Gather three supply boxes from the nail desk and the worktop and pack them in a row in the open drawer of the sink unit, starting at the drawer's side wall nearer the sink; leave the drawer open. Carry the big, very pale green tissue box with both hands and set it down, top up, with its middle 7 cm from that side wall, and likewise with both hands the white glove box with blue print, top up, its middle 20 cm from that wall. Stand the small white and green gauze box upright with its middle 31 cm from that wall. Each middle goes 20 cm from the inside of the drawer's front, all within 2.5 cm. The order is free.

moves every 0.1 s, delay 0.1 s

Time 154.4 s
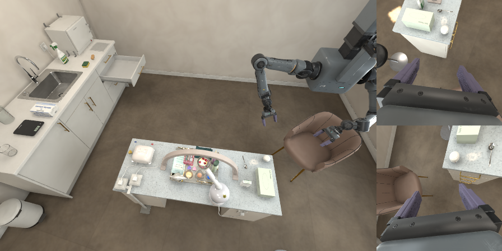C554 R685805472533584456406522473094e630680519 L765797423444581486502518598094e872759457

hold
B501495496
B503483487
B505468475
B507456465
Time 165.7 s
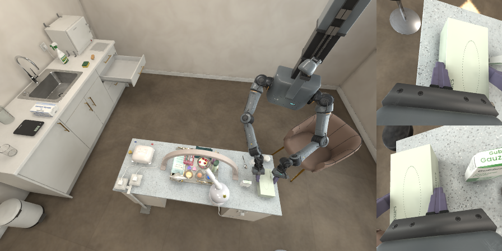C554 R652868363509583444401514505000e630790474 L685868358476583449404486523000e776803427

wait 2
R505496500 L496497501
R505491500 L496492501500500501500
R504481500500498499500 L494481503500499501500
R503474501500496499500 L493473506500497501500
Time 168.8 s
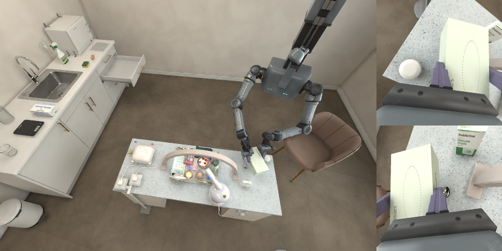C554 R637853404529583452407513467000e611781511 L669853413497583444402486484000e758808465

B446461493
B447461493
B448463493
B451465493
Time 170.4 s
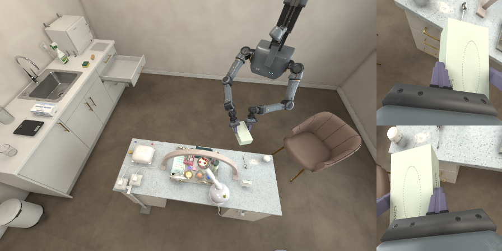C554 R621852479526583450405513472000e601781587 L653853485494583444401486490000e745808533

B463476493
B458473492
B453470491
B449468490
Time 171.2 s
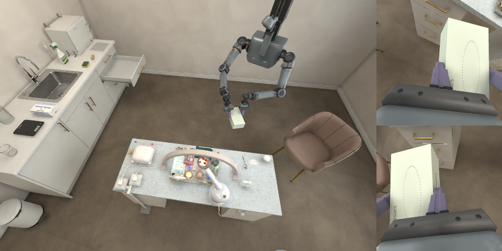C554 R612853532523583449404513477000e598781640 L645853536491583445401486495000e739808578

B443464489
B445465489
B447466489
B450468490
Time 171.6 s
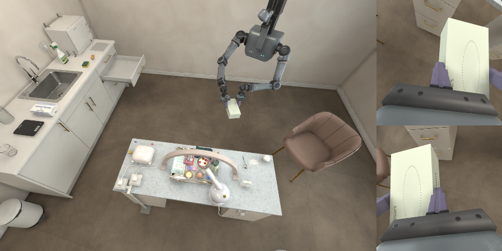C554 R608853569521583448403513481000e598781682 L641853573489583445401486499000e737808614

B453470491
B458473492
B464477493
B470481494
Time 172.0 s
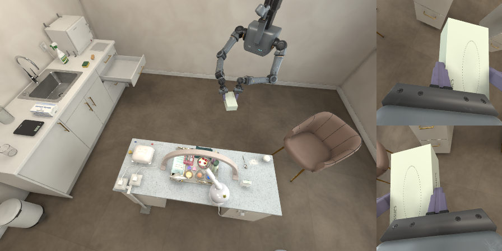C554 R606853593520583448402513483000e599781702 L640853596488583445401486501000e736808631

B477485495
B483489497
B490494498
hold
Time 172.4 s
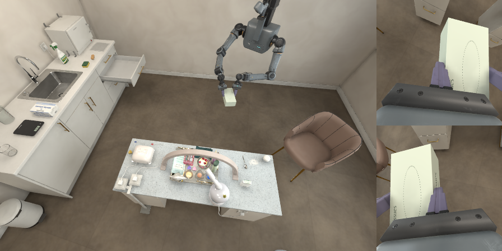C554 R605853608519583447402513485000e600781717 L639853610487583446401486503000e736808644

R506498497
hold
hold
hold
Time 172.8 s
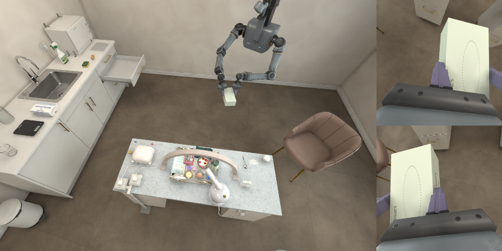C554 R605853608519583447402513485000e600781718 L639853610487583445401486503000e736808645

hold
hold
R503499507500501498500 L494498504500503501500
R501499518500505498500 L492498511500507501500
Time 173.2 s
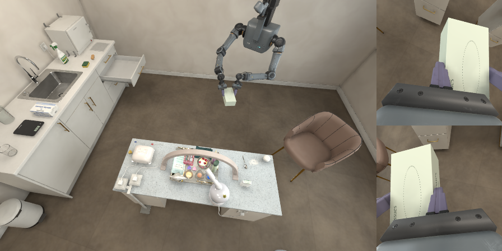C554 R605853608519583447402513485000e600781718 L639853611487583445401486503000e736808645

R497501532500510499500 L488499520500512501500
R495500541500514499500 L485499526500515501500
R495500545500516499500 L483499528500517501500
R495499545499516499500 L482498528500518502500
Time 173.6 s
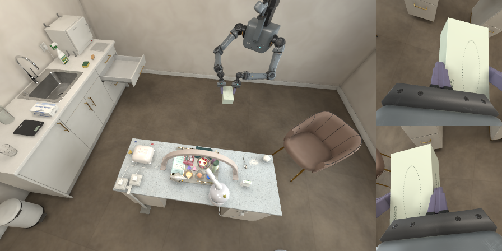C554 R602853621511583445401513501000e593787734 L635853618479583448403487519000e737808645

R496499545499516498500 L482498528500518502500
R496499544500516498500 L482498530500517501500
R496500544500516499500 L480499530501517501500
R496499543499516499500 L479498530501518501500
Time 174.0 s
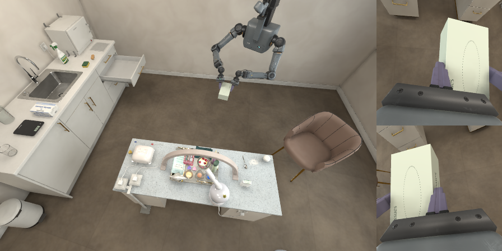C554 R598853641496583444404513526000e588792756 L629853630466583455411487543000e737809646

R497499543499516499500 L480498531500518501500
R498499543500516499500 L479498532500518501500
R498499542500516499500 L478498533501518502500
R498499541499516498500e503498535 L478498533501518502500e488500505
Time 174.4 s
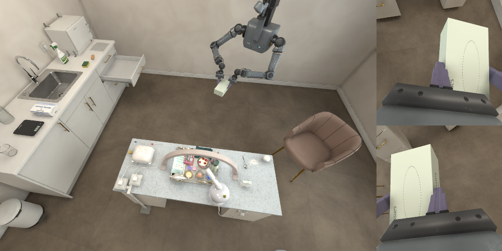C554 R594853661482583447414513550000e587792774 L622853642456583465425487564000e733808647

R499499541499516498500 L478498534501518501500e486500506
R499499541499517499500 L477499535501518501500e484499505
R498498539499517499500 L476498535501518502500e483497505
R498498538499516499500 L477498536501518501500
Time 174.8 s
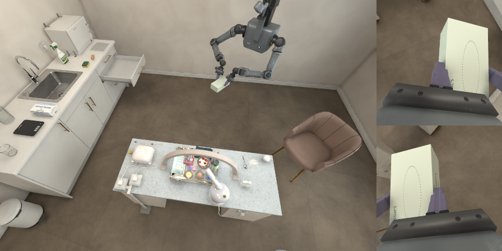C554 R592853681469583453430514570000e587790789 L613853655449583478444486582000e727808649

R499499538499516499500 L477498537501518501500
R499499538499517499500 L477498538501519501500
R499498537499517499500 L477498539501519501500
R498498536499517500500 L477498539501518502500
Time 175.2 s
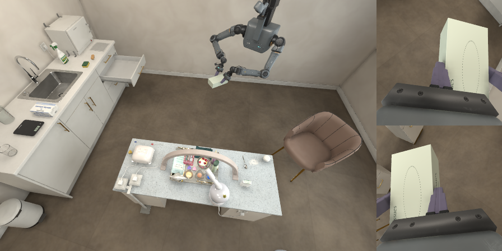C554 R590853699458583463451514586000e588784800 L604853668445583493467486593000e718806651

R498498535499517500500 L477498540501518502500
R499499535499516499500 L477498542501518501500e473493514
R498499534499516499500 L477498542501518501500e472492517
R498499532499516499500 L478498542502518501500
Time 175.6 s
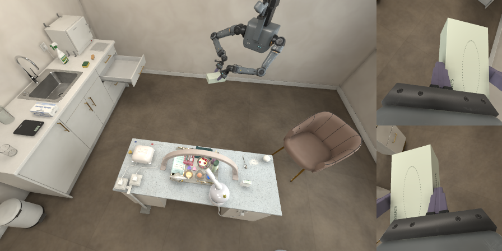C554 R589853716449582475474513596000e590780809 L595853683445583507492487599000e707802654

R499499524499513499500 L483498534502514501500
R499498514499509500500 L489498525501510501500
R499498505 L495498516
R499498499498501500500
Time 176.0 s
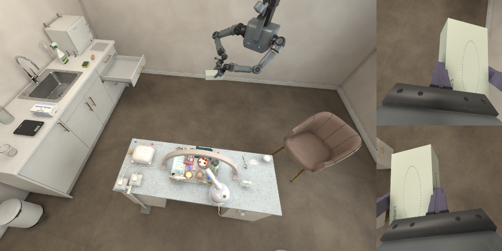C554 R588853728446583485493513599000e597783817 L587853695447583518512486598000e698798659

L499498507
hold
hold
hold
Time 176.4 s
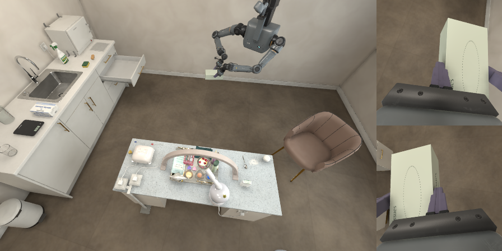C554 R588853729445583485494514599000e596781817 L587853696447583518512487598000e697798660

B502499500
B504497500
B506493499
B508490498
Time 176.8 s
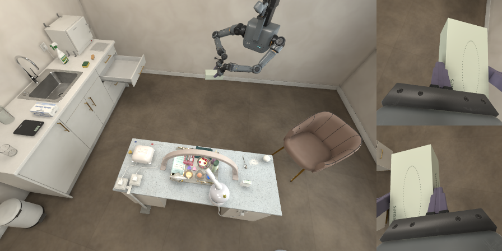C554 R587853729446583485494513599000e595781817 L586853695447583518512486598000e696798660

B511488498
B513486498
B515483498
B518480497
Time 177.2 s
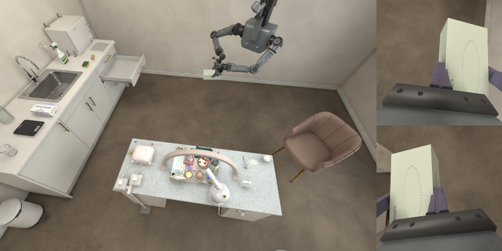C554 R580853729445583486495513599000e588781817 L579853696447583518513487598000e689798659

B520478496
B522476496
B524473496
B527471496
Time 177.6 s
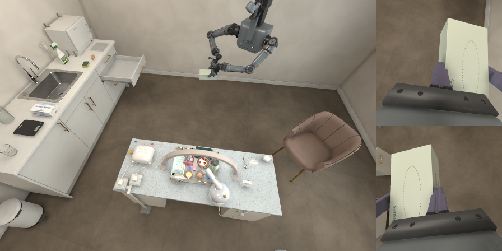C554 R567853730445583486496513599000e576781818 L566853696447583519514486598000e675798659

B529469495
B530466495
B532464495
B534462494
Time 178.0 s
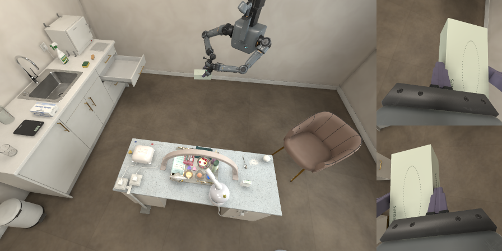C554 R545853731445583487497514599000e553781819 L543853697448583520516487598000e649798658

B536461494
B537459494
B539457493
B540455493
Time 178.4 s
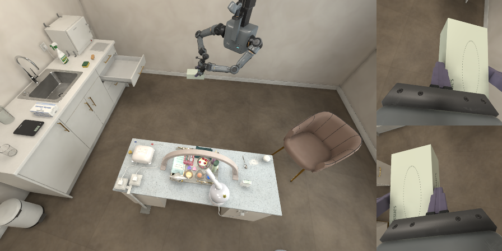C554 R524853732445583488499514599000e536781820 L522853699448583521517487598000e630798658

B542453493
B543452493
B544451492
B545450492
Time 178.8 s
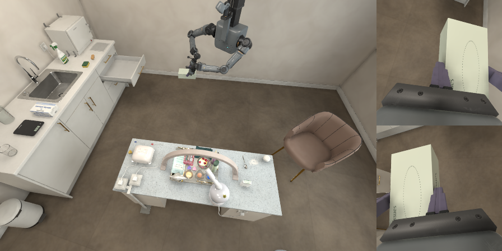C554 R496853735445583489501513599000e510781822 L493853702449583522519487597000e600798658

B546449492
B547448492
B548447492
B549446492
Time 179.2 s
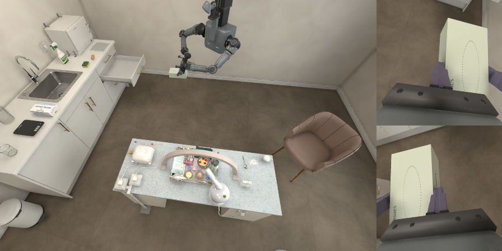C554 R466853739444583491504514599000e482781825 L462853705449583523522487597000e568798659

R499498496 B549445492
B549445492
B550445492
B550445491
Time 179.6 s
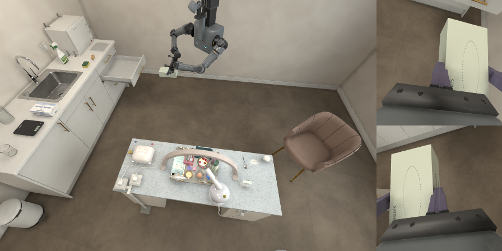C554 R433853743444583492506513599000e451781829 L428853710450583524524487596000e533798661

B550444491
B550445492
R499498497499500500500 B549445492
B549445491
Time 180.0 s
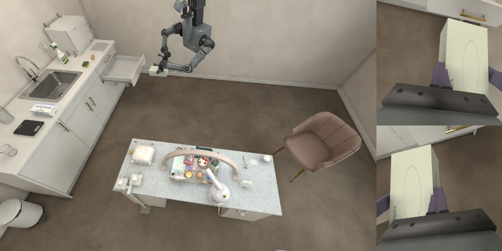C554 R400853749444583494509513599000e420781834 L394853716450583526527487595000e497798664

B549446491
B548447492
B547447492
B547448492
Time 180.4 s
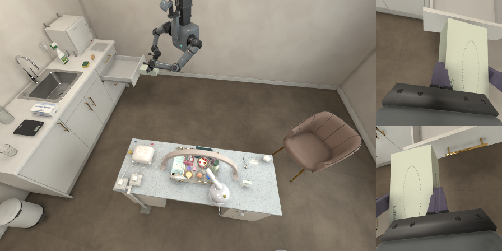C554 R367853755444583495511513598000e391781840 L360853722451583527529487595000e463798668

B546449493
B545450493
B544451492
B542453492
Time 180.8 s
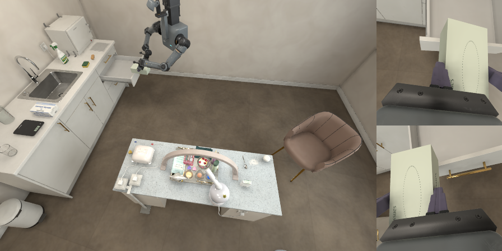C554 R337853761444583497514513598000e363781846 L329853729452583528532487594000e430798672

R499498496 B541454493
B540456494
B539458494
B537459494
